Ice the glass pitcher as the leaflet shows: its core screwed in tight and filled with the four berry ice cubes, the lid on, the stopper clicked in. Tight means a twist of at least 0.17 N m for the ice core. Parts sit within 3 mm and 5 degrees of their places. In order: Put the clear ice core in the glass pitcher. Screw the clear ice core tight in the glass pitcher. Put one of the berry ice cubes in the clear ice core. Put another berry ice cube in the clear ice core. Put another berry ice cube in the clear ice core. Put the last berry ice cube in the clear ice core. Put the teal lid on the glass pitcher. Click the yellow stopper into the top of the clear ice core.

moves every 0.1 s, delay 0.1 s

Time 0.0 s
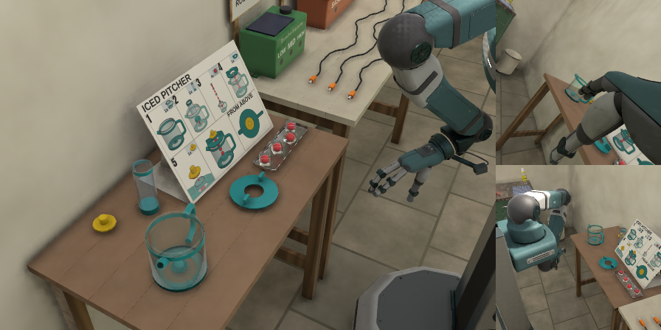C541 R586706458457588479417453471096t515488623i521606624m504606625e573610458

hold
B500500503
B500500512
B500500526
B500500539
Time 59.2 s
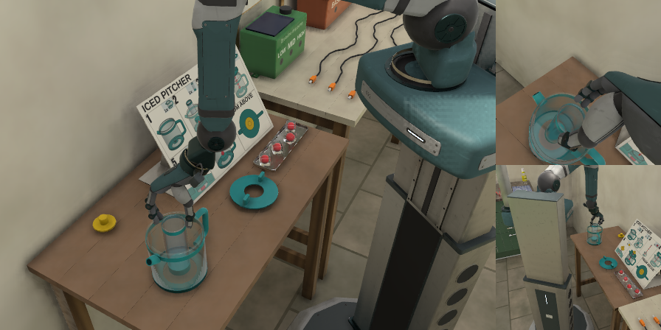C541 R462702436505596474407513533057t515511624i521583625m504583625e500562444

R524493538505501501500t500505500m500495500
R527503545506502501500t500504500i500495500m500495500
R529510549507502501500t500501500i500496500m500496500
R530512550508503501500t500504500i500496500m500499500
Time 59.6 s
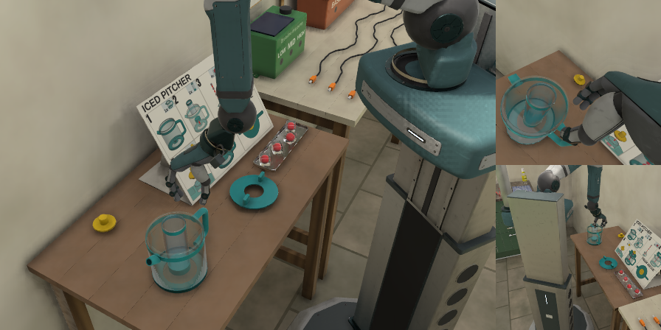C541 R472700452502598481407509536045t515518624i521577625m504578625e502558453

R531512550508503501500t501516497i500489498m500495499
R531512550508504500500t500504499i500496499m500498500
R530512550508504500500t500496501i500503501
R530513550508505500500i500506501
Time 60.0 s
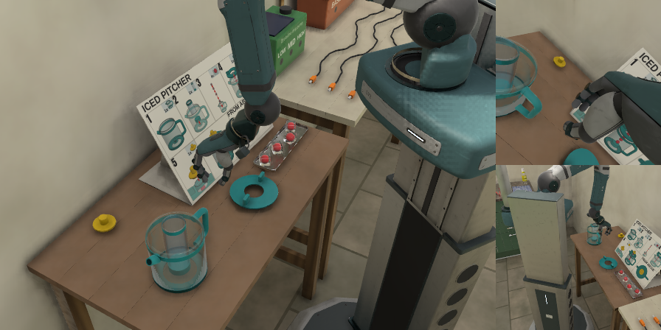C541 R484705472501600492409504541031t516526623i521570624m504575625e503563469

R530513550508505499500
R530514551508505498500
R531514551508506498500
R531514550508506498500
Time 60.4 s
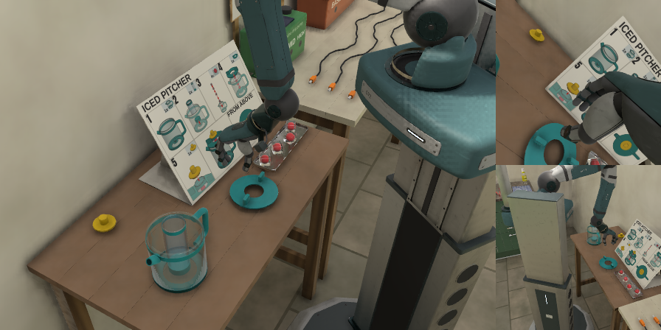C541 R496711493502600503412500548040t515519625i521575625m504575625e508570486

R530514550508505497500
R530514550508505496500
R530513550508505496500
R531513550508505496500
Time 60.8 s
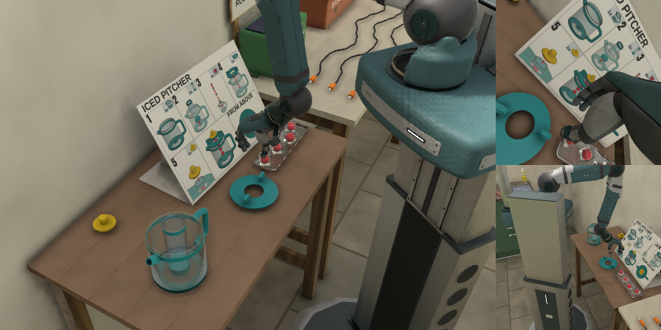C541 R508717513507599514416498554040t515519625i521575625m504575625e518577502

R531514550508504495500
R530514550508503494500
R530515549507503494500
R530515548507503494500
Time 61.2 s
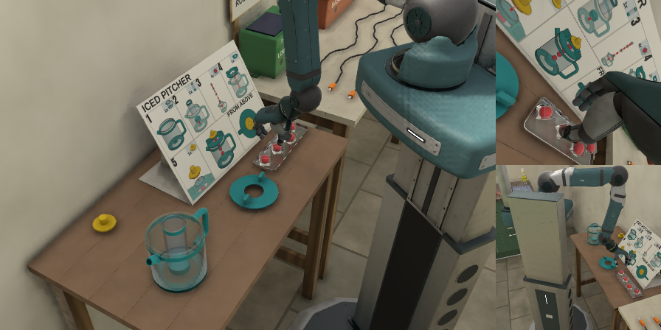C541 R521723536516596525419498559040t515519625i521575625m504575625e534584517

R529515546507502494500
R526515542506501494500
R520513532504501495500
R513511521503500497500
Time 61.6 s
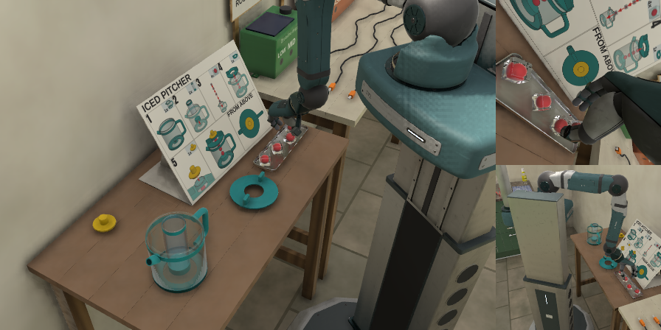C541 R532729553524592531421500561040t515519625i521575625m504575625e544591523

R507506510
R503502503
hold
R500500500500500500500
R500501500
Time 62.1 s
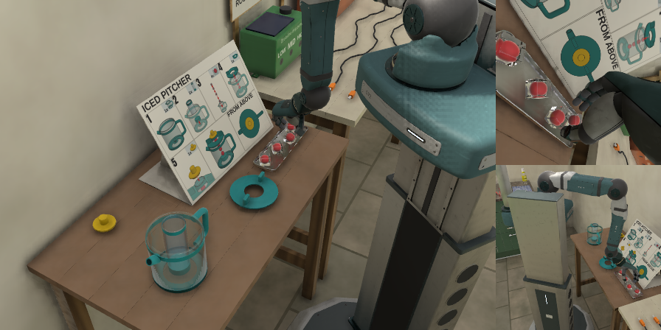C541 R534731556525591533421500561040t515519625i521575625m504575625e546593524

R500507501
R501514501t500507499i500495500m500496500
R501517500
R500516500t500506500m500496500
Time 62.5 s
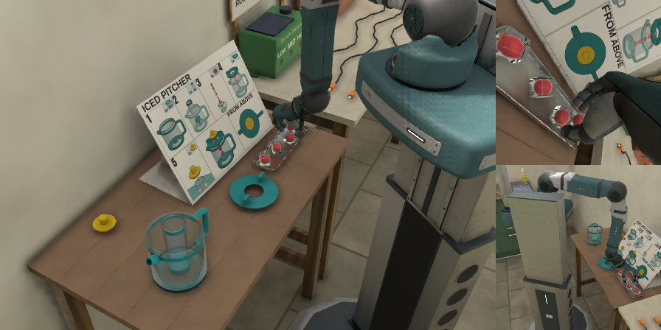C541 R534735556526591533421500561032t515524624i521571625m504572625e546598523

R500510499t500503500i500495500m500496500
Rt500503500m500496500
Rt499500500i500495500m500496500
Rt500499500i500501500m500496500
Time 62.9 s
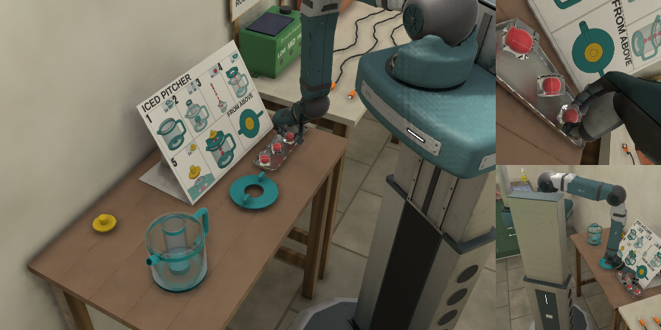C541 R534738556525591533421500561027t515526624i521568626m504568625e546600523

Rt500504499i500498499m501500500
Rt501511498i500495499m500500499
R500498500t501515497i500491498m500499499
R500491500t501513497m500497499
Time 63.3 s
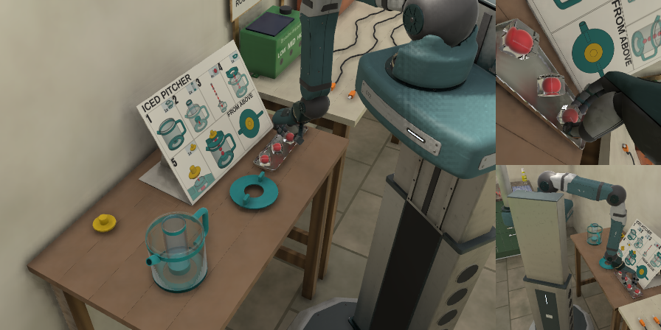C541 R534738556525591533421500561026t515527624i521567625m504568625e546600523

R500482497i499490498m500495499
R498474486501498500500
R496469473500496500500
R490470463500493500500m500496499
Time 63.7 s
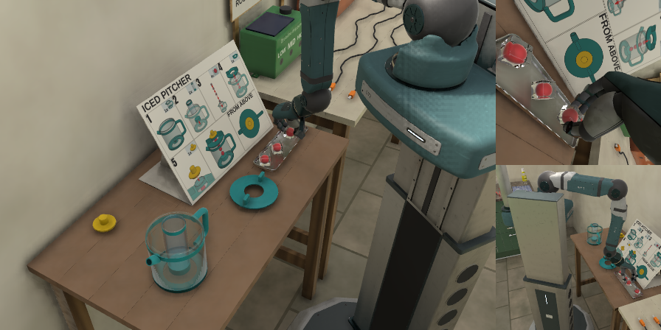C541 R533730552525591534419500559025t515527624i521567626m504567625e545594523

R483474457500491500500
R479478454500489500500
R476480454500488500500
R473482454500487500500
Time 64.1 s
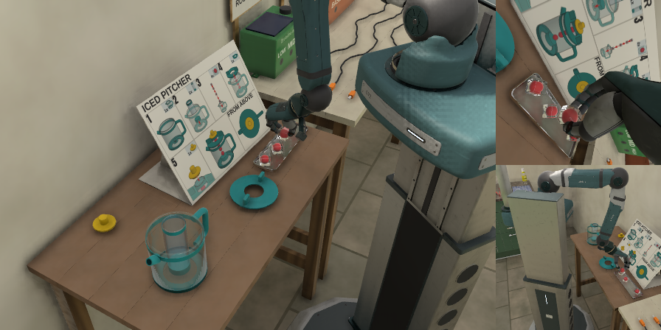C541 R526719535520591537412500548025t515527624i521567626m504567625e536583518

R472483454500486500500
R471484454500485500500
R470485454499485500500
R470486454499484500500
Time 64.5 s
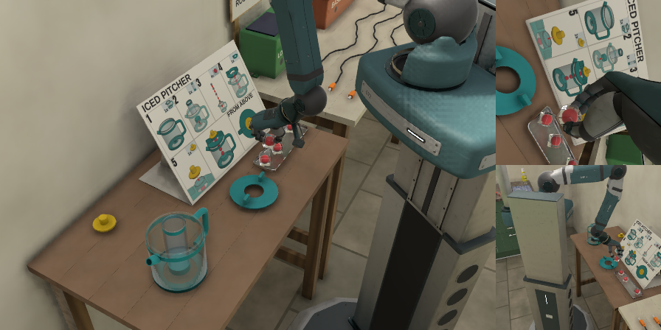C541 R513711514511591541404500527025t515527624i521567626m504567625e520576504

R470486454500484500500
R470487454500483500500
R469487453500483500500
R470488453499484500500
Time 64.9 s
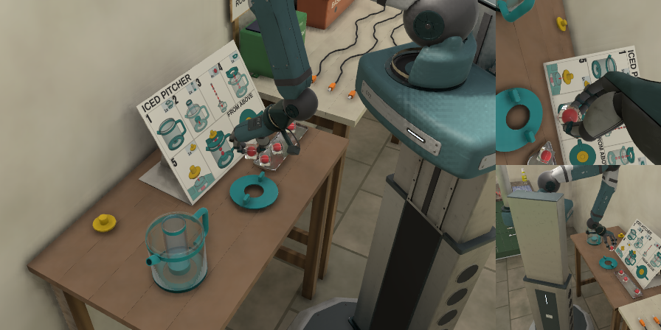C541 R503706498503591542400500506025t515527624i521567626m504567625e512572493

R470488453499484500500
R470489453500484500500
R470489453500484501500
R470489452499485501500
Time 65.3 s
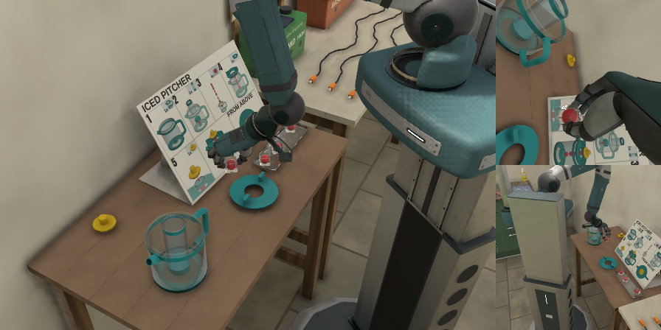C541 R490701480493591542401500483025t515527624i521567626m504567625e504566475

R471490452499485500500
R471490452500485500500
R471491452500486500500
R471491451499487500500
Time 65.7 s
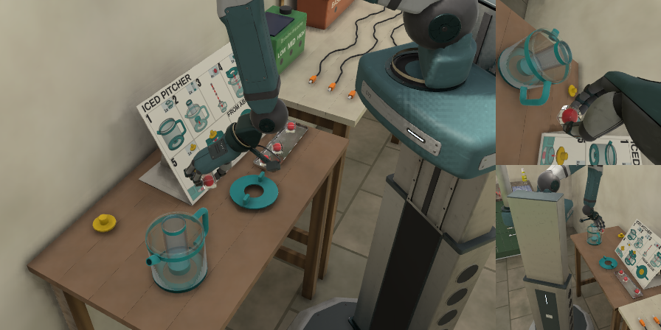C541 R478697461484591539407500463025t515527624i521567626m504567625e501561458

R472493451499487500500
R474494453500488500500
R477496457500490500500
R483499467499492500500
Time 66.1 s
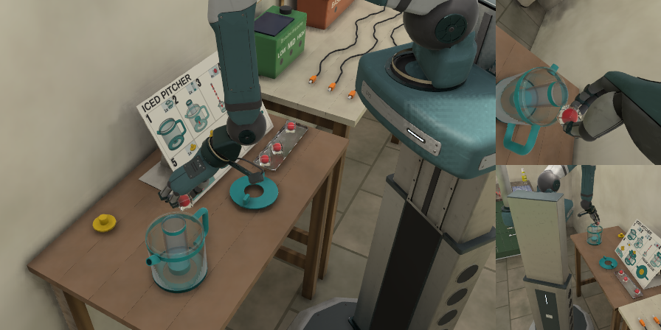C541 R467694442478591536415501447025t515527624i521567626m504567625e502557443

R489502477499495500500
R495502488
R499501495
hold
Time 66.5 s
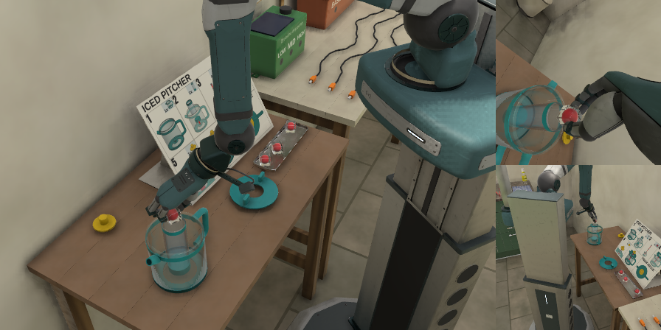C541 R462695434476591534419500442025t515527624i521567626m504567625e502557437

Rt502513497
R500501500
R500505501500500501500
R500510501
R500512501
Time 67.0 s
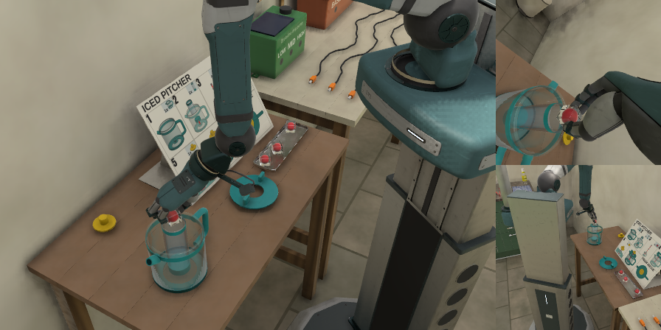C541 R462696434475591534419500442025t516527624i521567626m504567625e502558436

R500511500t501509498i500493498m500497499
R500507500t500503499i500498499m500499499
R500503500t500499500i500501500m500501500
Rt500497500i500503500m500503500
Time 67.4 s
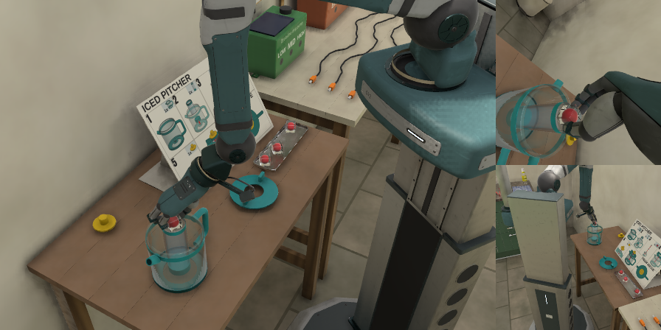C541 R462700434475591534419499442026t515526624i521567626m504568625e500563436

Rt500495500i500505500m500505500
Rt500493500i500508500m500507500
Rt500495500i500505500m500504500
hold
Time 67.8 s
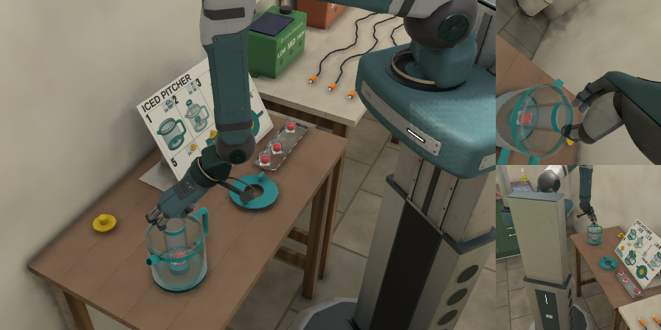C541 R462700434475591534419499442039t515520624i521574626m504574625e500563436

Ri500499500
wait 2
R502493504499502499500t500499500i500501500m500501500
R504488510498504499500
R511488523496510499500
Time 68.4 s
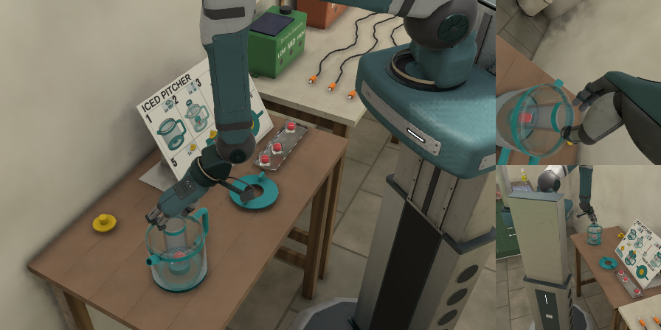C541 R463699435476591534418500443041t515519624i521574626m504575625e501562437

R517493537494516499500
R521498547492521499500
R523502551491524500500
R525505553491525500500
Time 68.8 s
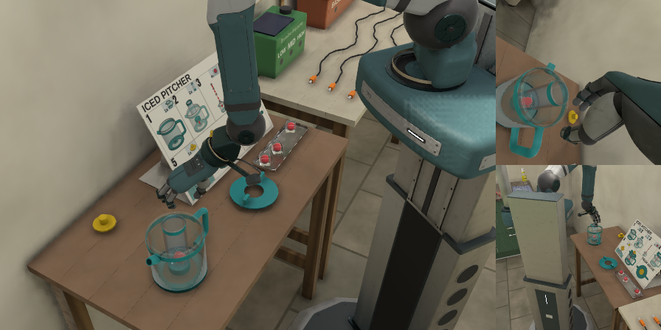C541 R470696450485594529406496465042t515518624i521575626m504575625e502558450

R526507553491525500500
R526510553492526501500
R526513553492526501500
R526515552492526501500
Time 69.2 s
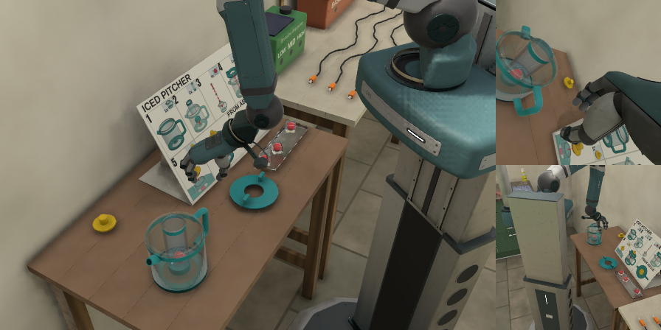C541 R480699468493597521400493497042t515518624i521575626m504575625e502561464

R527517551492526502500
R528520550492527503500
R528523549493527503500
R528523549493526504500
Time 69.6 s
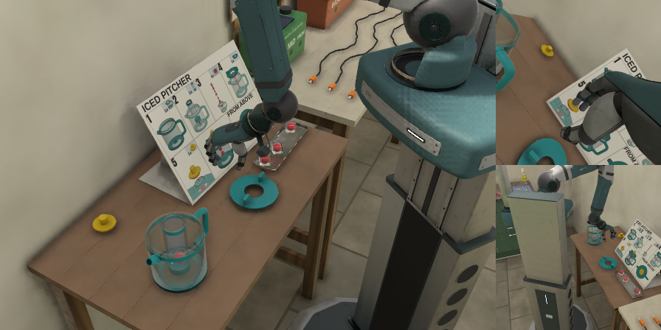C541 R490706487496599511407493535042t515518624i521575626m504575625e507569482

R529523549493526504500
R530521549493526504500
R530520549494526505500
R530519549494526505500
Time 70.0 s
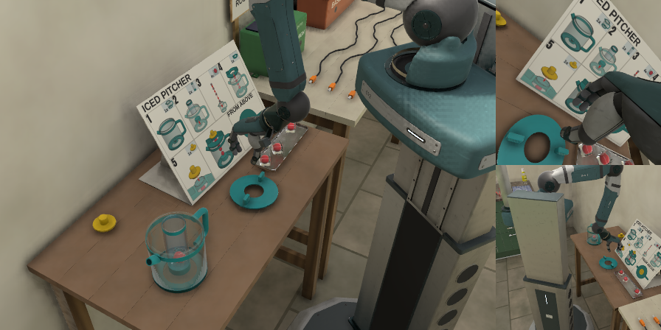C541 R502715506493600502427494568042t515518624i521575626m504575625e516578500

R531518550494526506500
R531516550495525506500
R531516549495524506500
R528515547495523506500
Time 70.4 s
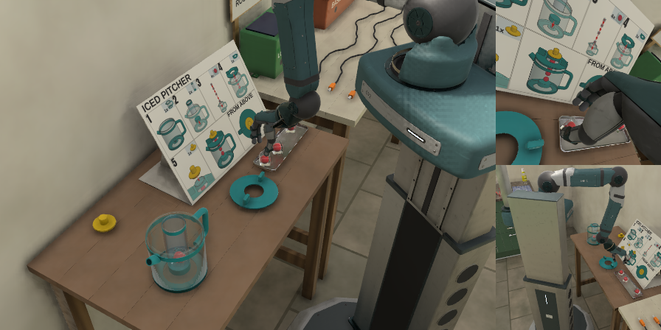C541 R513723526484599497457496590042t515518624i521575626m504575625e529585514

R526514542496520505500
R520512531498514504500
R514510520499509503500
R507506510
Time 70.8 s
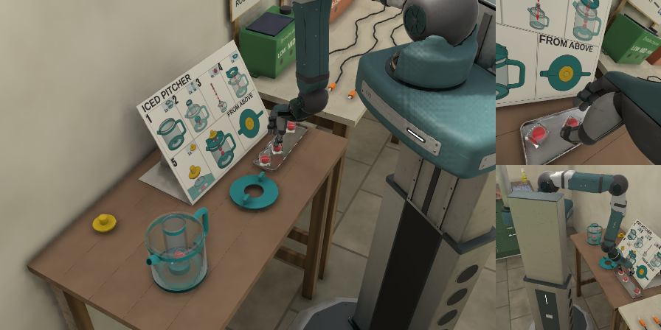C541 R522729542476597496483500599042t515518624i521575626m504575625e541591521

R503502504500501500500
hold
R501500500500500500500
R501501500
